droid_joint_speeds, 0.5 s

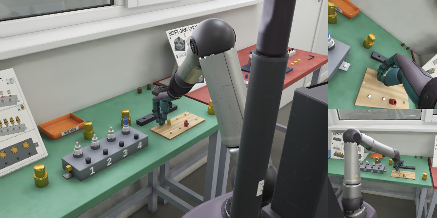R joints -20 25 -37 105 57 29 -60, 577 -41 36, 0 0 -100, 99 10 0, 7, tips 16 36 125, 24 56 126, 6 59 126, -10 40 62, -21 39 57. Torso joints 468. Base. Camera -397 541 644, 77 -47 -44, -51 -86 2

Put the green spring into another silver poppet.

[-0.70, -0.28, -0.45, -0.07, -0.67, 0.15, 0.83, 1.00, -0.001, -0.002, 0.000, 0.000, 0.000, 0.000, 0.000, 0.000, 0.000, 0.000, 0.000, 0.000, 0.000, 0.000, 0.000, 0.000, 0.000, 0.000, 0.000]
